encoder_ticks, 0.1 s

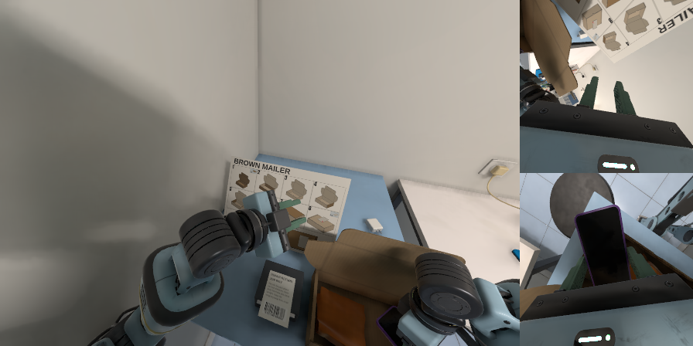R joints 25 63 -27 140 65 -114 31, 227 -336 859, -27 -15 -95, -45 89 -2, 72. L joints 48 3 -42 132 21 -78 -31, 421 -82 1067, 56 -75 -37, 75 26 60, 30. Torso joints 454. Base. Camera 171 0 1380, 78 0 -63, 0 -100 0
2338,2761,1746,3644,2791,746,2401,72,2597,2084,1568,3547,2291,1162,1697,30,454,0,0,2048

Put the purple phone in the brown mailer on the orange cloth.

2519,2741,1547,3632,2804,737,2393,62,2599,2083,1568,3549,2291,1161,1697,30,453,0,0,2048
